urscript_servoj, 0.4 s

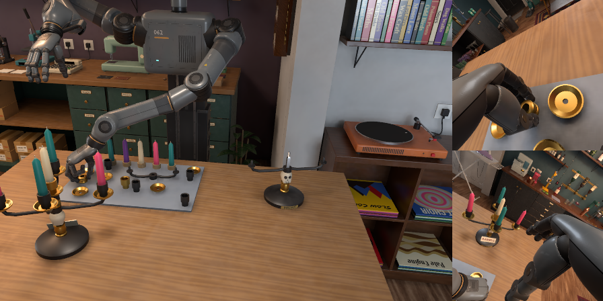R joints 49 118 -47 139 73 -41 66, 522 -299 1254, 15 13 -98, 99 -8 14, 96, tips 17 -13 122, 29 106 123, 6 107 125, -18 107 121. L joints 59 -5 -81 53 48 -37 20, 524 -260 890, -1 0 -100, -49 87 0, 20, tips 16 -27 124, 25 -62 125, 6 -65 125, -13 -40 62. Torso joints 796. Camera 1568 350 1557, -89 -8 -44, -11 99 3
servoj([0.8539, 2.0618, -0.8151, 2.4251, 1.2729, -0.7200, 1.1530]) # right
rq_move(0) # right
set_thumb([0.017, -0.013, 0.122]) # right
set_index([0.029, 0.106, 0.123]) # right
set_middle([0.006, 0.107, 0.125]) # right
set_ring([-0.018, 0.107, 0.121]) # right
servoj([1.0351, -0.0937, -1.4071, 0.9302, 0.8309, -0.6431, 0.3504]) # left
rq_move(201) # left
set_thumb([0.016, -0.027, 0.124]) # left
set_index([0.025, -0.062, 0.125]) # left
set_middle([0.006, -0.065, 0.125]) # left
set_ring([-0.013, -0.040, 0.062]) # left
set_torso([0.796])

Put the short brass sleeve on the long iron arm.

servoj([0.8545, 2.0597, -0.8134, 2.4266, 1.2705, -0.7240, 1.1560]) # right
servoj([1.0417, 0.0297, -1.3640, 1.1377, 0.7992, -0.7386, 0.3967]) # left
rq_move(240) # left
set_thumb([0.018, -0.042, 0.120]) # left
set_index([0.024, -0.054, 0.122]) # left
set_middle([0.006, -0.058, 0.121]) # left
set_ring([-0.013, -0.040, 0.058]) # left
